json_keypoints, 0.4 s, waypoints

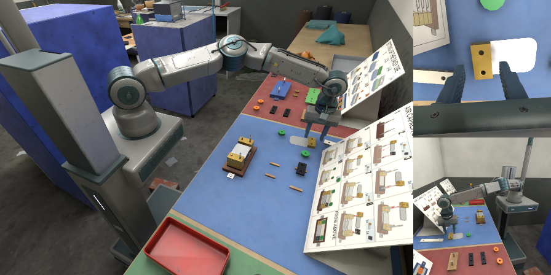R 351 -617 43, 0 0 -100, -2 100 0, 45. Base. Camera -372 -514 588, 67 35 -66, 42 -90 -5
{"arm": {"points": [351.1, -617.3, 163.5, 351.2, -649.5, 43.4, 350.1, -584.9, 43.5]}, "base": [0.0, 0.0, 0.000]}

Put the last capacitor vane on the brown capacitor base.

{"arm": {"points": [350.3, -616.2, 135.3, 350.6, -649.3, 15.5, 349.3, -584.7, 15.1]}}
